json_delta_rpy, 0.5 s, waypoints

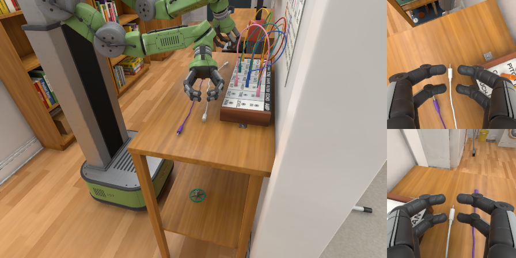R 537 -221 831, 22 -82 -53, -96 -27 1, 16, tips 19 -16 131, 18 16 131, -18 16 130, -18 -16 131. L 536 226 851, 16 39 -91, 93 -38 0, 16, tips 18 16 131, 18 -16 131, -18 -16 131, -18 16 131. Base. Camera 687 -801 1183, -25 75 -61, 96 28 -4

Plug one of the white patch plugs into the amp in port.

{"right": {"position": {"x": 1.5, "y": -0.2, "z": -54.6}, "rotation": {"roll": 0.0, "pitch": -0.4, "yaw": 0.0}, "thumb": {"thumb_x": -0.3, "thumb_y": -0.1, "thumb_z": 0.8}, "index": {"index_x": 0.0, "index_y": 0.2, "index_z": 0.3}, "middle": {"middle_x": 0.0, "middle_y": 0.0, "middle_z": 0.2}, "ring": {"ring_x": 0.0, "ring_y": -0.4, "ring_z": 0.5}}, "left": {"position": {"x": 0.2, "y": 0.0, "z": -0.1}, "thumb": {"thumb_x": 0.0, "thumb_y": -0.8, "thumb_z": -0.6}, "index": {"index_x": 0.0, "index_y": -0.1, "index_z": 0.1}, "middle": {"middle_x": 0.0, "middle_y": 0.1, "middle_z": 0.1}, "ring": {"ring_x": 0.0, "ring_y": 0.7, "ring_z": 0.2}}, "base": {"forward": 0.1, "left": -0.1, "turn_left": 0.0}}
